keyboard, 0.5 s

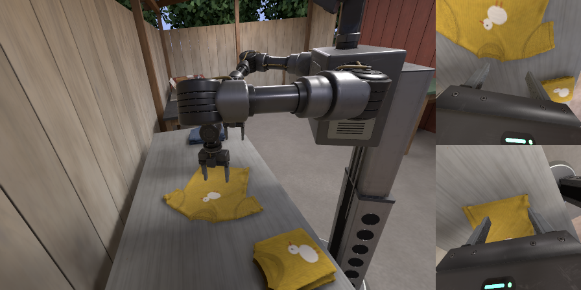R 51 483 1031, 0 100 0, 96 0 -27, 80. L -49 483 667, 0 100 0, 96 0 -27, 78. Base. Camera 680, -4 45 89, 100 9 0

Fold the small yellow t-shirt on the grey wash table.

R> d2 f54 s13 z3 L> d8 f54 w6 q1 z3
